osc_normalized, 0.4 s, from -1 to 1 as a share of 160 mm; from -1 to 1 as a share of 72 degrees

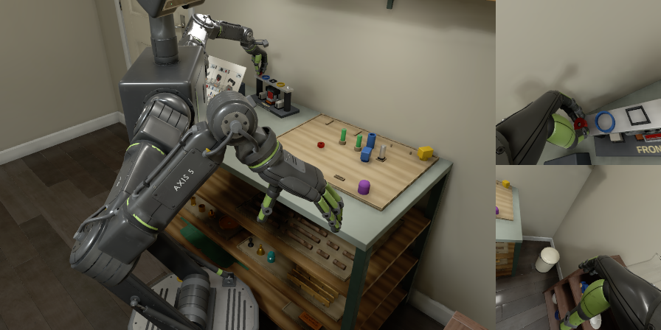R 314 -461 359, 0 0 -100, 100 0 0, 96, tips 15 -12 123, 21 106 124, 4 106 125, -13 107 122, -28 104 102. L 267 846 141, 0 1 -100, -57 -82 0, 16, tips 19 -31 124, 24 -61 125, 5 -63 125, -10 -43 56, -22 -42 51. Base. Camera 243 -973 801, -2 84 -55, 100 1 -1

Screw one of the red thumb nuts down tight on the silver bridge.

[0.000, 0.000, 0.000, 0.000, 0.000, 0.000, -1.00, 0.000, 0.000, 0.000, 0.000, 0.000, 0.000, 0.000, 0.000, 0.000, 0.000, 0.000, 0.000, 0.000, 0.000, 0.000, 0.004, -0.003, 0.003, 0.000, 0.000, 0.000, 0.21, 0.020, 0.168, 0.027, 0.007, -0.128, 0.012, -0.004, -0.121, 0.014, 0.001, 0.008, 0.014, 0.000, 0.000, 0.000, 0.000, 0.000, 0.000]
